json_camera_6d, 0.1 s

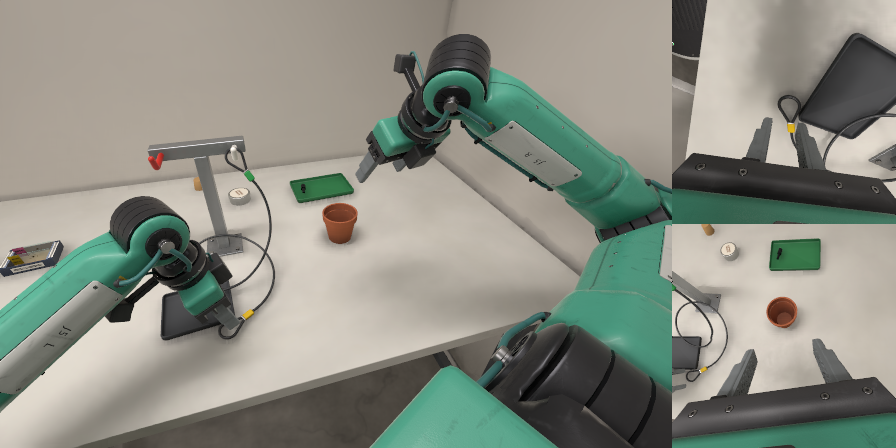R 79 -96 564, -30 36 88, 86 -30 41, 70. L -184 150 545, 21 68 70, -58 -49 65, 30. Base. Head -42 37. Camera 499, 0 -80 -60
{"right": {"position": [0.079, -0.096, 0.564], "rotation": [-0.417, -0.882, 0.220, 0.859, -0.303, 0.412], "gripper": 0.070}, "left": {"position": [-0.184, 0.150, 0.545], "rotation": [-0.790, 0.542, -0.288, -0.576, -0.494, 0.651], "gripper": 0.030}, "base": [0.000, 0.000, 0.000], "head": [-0.728, 0.638]}

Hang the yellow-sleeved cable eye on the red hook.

{"right": {"position": [0.079, -0.096, 0.564], "rotation": [-0.417, -0.882, 0.221, 0.859, -0.303, 0.412], "gripper": 0.070}, "left": {"position": [-0.175, 0.140, 0.550], "rotation": [-0.761, 0.595, -0.258, -0.597, -0.487, 0.638], "gripper": 0.030}, "base": [0.000, 0.000, 0.000], "head": [-0.728, 0.638]}
